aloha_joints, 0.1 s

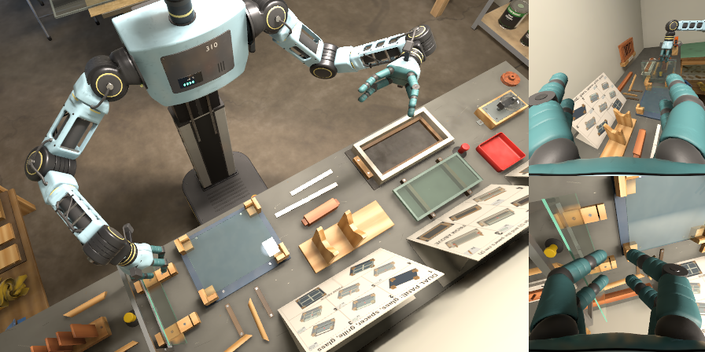R joints 24 60 -19 99 71 -90 -62, 481 -362 244, 14 18 -97, 14 97 20, 22, tips 18 -19 131, 19 19 131, -19 19 131, -19 -19 131. L joints 19 35 36 95 -70 98 -153, 467 361 495, 47 -88 -7, -87 -44 -23, 112, tips 19 66 131, 19 -66 131, -19 -66 131, -19 66 131. Torso joints 903. Base. Camera 789 -185 1210, -37 21 -90, 50 87 0
[0.333, 0.607, 0.631, 1.658, -1.224, 1.706, -2.675, 1.00, 0.019, 0.066, 0.131, 0.019, -0.066, 0.131, -0.019, -0.066, 0.131, -0.019, 0.066, 0.131, 0.422, 1.051, -0.333, 1.734, 1.246, -1.579, -1.090, 0.20, 0.018, -0.019, 0.131, 0.019, 0.019, 0.131, -0.019, 0.019, 0.131, -0.019, -0.019, 0.131, 0.903, 0.000, 0.000, 0.000]

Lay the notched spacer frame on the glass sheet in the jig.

[0.333, 0.607, 0.632, 1.657, -1.223, 1.708, -2.676, 1.00, 0.019, 0.066, 0.131, 0.019, -0.066, 0.131, -0.019, -0.066, 0.131, -0.019, 0.066, 0.131, 0.699, 0.948, -0.493, 1.416, 1.110, -1.703, -1.353, 0.20, 0.018, -0.019, 0.131, 0.019, 0.019, 0.131, -0.019, 0.019, 0.131, -0.019, -0.020, 0.131, 0.903, 0.000, 0.000, 0.000]
